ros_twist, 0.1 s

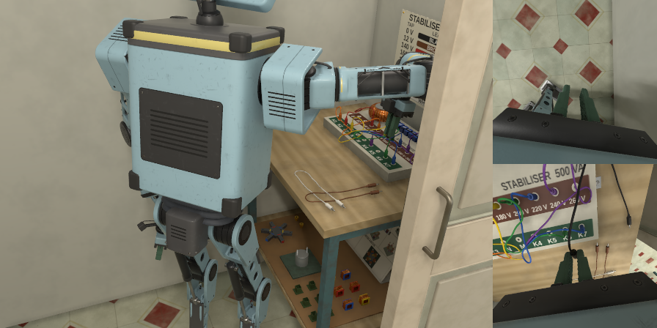R 422 -434 971, -13 10 -99, -68 -73 1, 10. L 34 288 474, -15 21 -97, 88 47 -4, 20. Base. Camera -1015 -619 1682, 77 38 -52, 44 -90 -2

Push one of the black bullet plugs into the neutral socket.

right_twist: {linear: {x: 0.204, y: 0.190, z: 0.004}, angular: {x: -0.89, y: -0.97, z: -0.04}}
right_gripper: {position: 0.000}
left_twist: {linear: {x: 0.000, y: 0.000, z: 0.000}, angular: {x: 0.00, y: 0.00, z: 0.00}}
left_gripper: {position: 0.020}
cmd_vel: {linear: {x: 0.000, y: 0.000}, angular: {z: 0.00}}
